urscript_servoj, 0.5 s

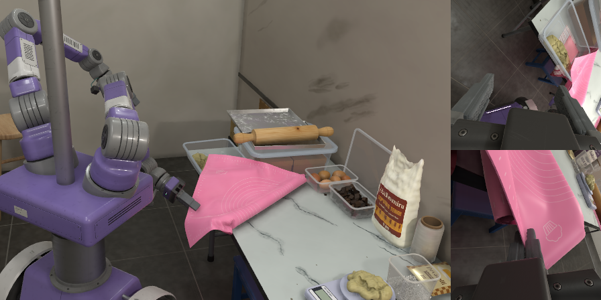R joints -46 91 -32 118 -57 42 121, 308 -246 -5, 7 -90 -44, -45 -42 79, 6. L joints 46 32 40 106 -4 35 -16, 494 180 216, 27 -56 -78, -16 -83 54, 94. Torso joints 8. Camera -922 -944 892, 81 39 -43, 46 -88 6
servoj([-0.8091, 1.5946, -0.5523, 2.0588, -0.9998, 0.7336, 2.1150]) # right
rq_move(240) # right
servoj([0.7946, 0.5635, 0.7064, 1.8568, -0.0723, 0.6179, -0.2842]) # left
rq_move(0) # left
set_torso([0.008])

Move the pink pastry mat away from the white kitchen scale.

servoj([-0.8002, 1.4727, -0.6053, 2.1512, -1.0459, 0.6568, 2.0814]) # right
rq_move(254) # right
